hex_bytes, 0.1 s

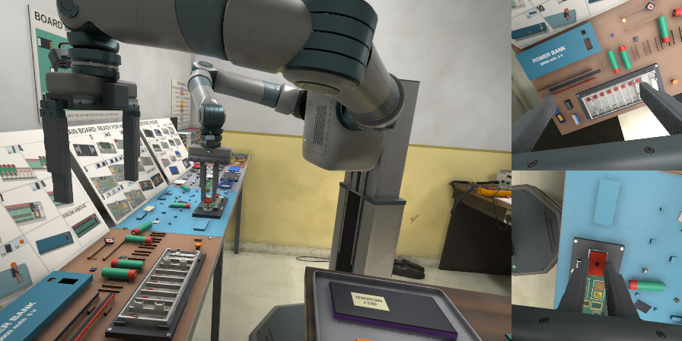R -132 290 874, 0 100 1, -100 0 2, 23. L -244 137 449, 1 100 0, 28 0 96, 128. Base. Camera 352, 2 21 98, 100 -7 0

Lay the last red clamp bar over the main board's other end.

800800800800800800FFF800800800800800800000800800800
